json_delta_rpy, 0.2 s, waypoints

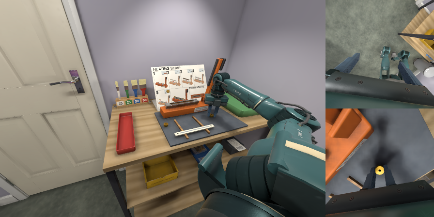R 304 -639 36, 0 0 -100, -81 -58 0, 23. L 309 278 220, 0 0 -100, 0 -100 0, 110. Base. Head -42 29. Camera 97 -61 383, 65 -58 -49, -67 -74 0

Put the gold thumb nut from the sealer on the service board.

{"right": {"position": {"x": -0.6, "y": 0.4, "z": -11.2}, "rotation": {"roll": 0.0, "pitch": -0.1, "yaw": 0.0}, "grip": 0.00}, "left": {"position": {"x": -0.2, "y": 0.2, "z": 0.0}}, "base": {"forward": 0.1, "left": -0.2, "turn_left": 0.0}}
